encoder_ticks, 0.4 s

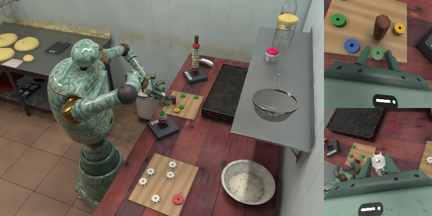R joints 122 6 -106 116 83 -87 -46, 465 64 1111, 70 20 -68, 21 -98 -7, 37. L joints 53 71 -88 109 22 -29 -109, 478 324 829, 66 -24 -72, -33 -94 1, 47. Torso joints 345. Base. Camera 614 -1205 2120, -9 75 -66, 100 8 -4
3432,2121,840,3363,2998,1064,1530,37,2655,2857,1048,3290,2301,1719,805,47,345,0,0,2048

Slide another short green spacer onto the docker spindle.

3418,2093,818,3347,2996,1054,1532,33,2656,2859,1047,3290,2303,1722,803,30,345,0,0,2048
